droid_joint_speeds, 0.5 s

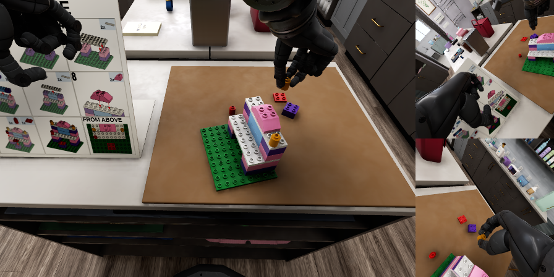R joints 142 21 -115 100 -83 101 -53, 506 -139 140, 1 0 -100, 49 -87 0, 8, tips 15 35 125, 24 58 125, 7 58 126, -10 42 56, -22 42 51. L joints 131 64 -75 121 100 -90 42, 409 223 221, 0 0 -100, -94 34 0, 21, tips 16 -22 107, 17 -72 108, 7 -44 74, -10 -41 66, -21 -39 59. Torso joints 167. Base. Head 2 42. Camera 169 4 388, 60 2 -80, 3 -100 -1

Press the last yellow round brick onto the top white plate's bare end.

[0.01, -0.22, 0.10, 0.04, 0.06, -0.07, 0.04, 1.00, 0.000, 0.000, 0.000, 0.000, 0.000, 0.000, 0.000, 0.000, 0.000, 0.000, 0.000, 0.000, 0.000, 0.000, 0.000, 0.01, -0.01, 0.00, 0.00, 0.00, -0.01, 0.00, 0.78, 0.000, 0.000, 0.000, 0.000, 0.000, 0.000, 0.000, 0.000, 0.000, 0.000, 0.000, 0.000, 0.000, 0.000, 0.000, -0.002, 0.000, 0.000, 0.000, 0.00, 0.00]
